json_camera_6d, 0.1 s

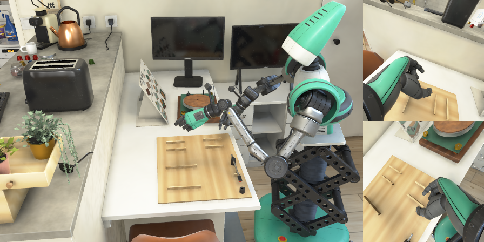R 213 31 1810, -42 89 -18, -38 1 93, 23, tips 15 21 124, 15 73 126, 7 43 75, -10 40 66, -22 39 59. L 4 3 1599, -46 27 85, 79 -31 53, 32, tips 15 -15 125, 15 -79 125, 6 -44 74, -10 -40 66, -22 -39 60. Base. Camera 1034, -2 -87 -49
{"right": {"position": [0.213, 0.031, 1.810], "rotation": [-0.824, -0.460, -0.330, -0.376, 0.010, 0.926], "gripper": 0.023, "thumb": [0.015, 0.021, 0.124], "index": [0.015, 0.073, 0.126], "middle": [0.007, 0.043, 0.075], "ring": [-0.010, 0.040, 0.066], "little": [-0.022, 0.039, 0.059]}, "left": {"position": [0.004, 0.003, 1.599], "rotation": [-0.408, -0.910, 0.074, 0.790, -0.312, 0.528], "gripper": 0.032, "thumb": [0.015, -0.015, 0.125], "index": [0.015, -0.079, 0.125], "middle": [0.006, -0.044, 0.074], "ring": [-0.010, -0.040, 0.066], "little": [-0.022, -0.039, 0.060]}, "base": [0.000, 0.000, 0.000]}

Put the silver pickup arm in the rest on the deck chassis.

{"right": {"position": [0.224, 0.063, 1.774], "rotation": [-0.781, -0.413, -0.469, -0.477, -0.091, 0.874], "gripper": 0.023, "thumb": [0.015, 0.021, 0.124], "index": [0.015, 0.073, 0.126], "middle": [0.006, 0.043, 0.075], "ring": [-0.010, 0.040, 0.066], "little": [-0.022, 0.039, 0.059]}, "left": {"position": [0.004, 0.004, 1.599], "rotation": [-0.409, -0.910, 0.074, 0.790, -0.312, 0.527], "gripper": 0.032, "thumb": [0.015, -0.014, 0.125], "index": [0.015, -0.079, 0.125], "middle": [0.006, -0.044, 0.074], "ring": [-0.010, -0.040, 0.066], "little": [-0.021, -0.039, 0.060]}, "base": [0.000, 0.000, 0.000]}
